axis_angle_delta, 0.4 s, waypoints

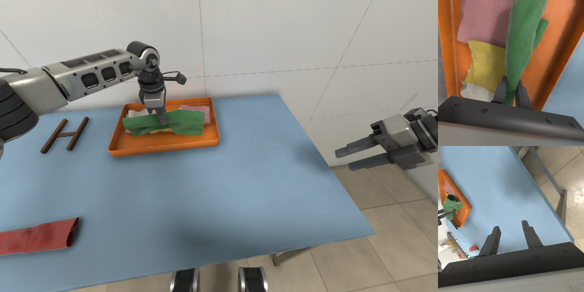R 364 -314 114, 19 54 -82, -28 -77 -57, 46. L 578 192 63, 6 1 -100, -99 -15 -6, 17. Base. Head 0 49. Camera 118 0 442, 66 0 -75, 0 -100 0

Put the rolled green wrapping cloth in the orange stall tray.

left position: -1.7 -0.2 -1.2; rotation: -0.31 0.95 0.02 1.6; gripper: 1.5
base: 0.0 0.0 0.0
head: -0.1 0.0
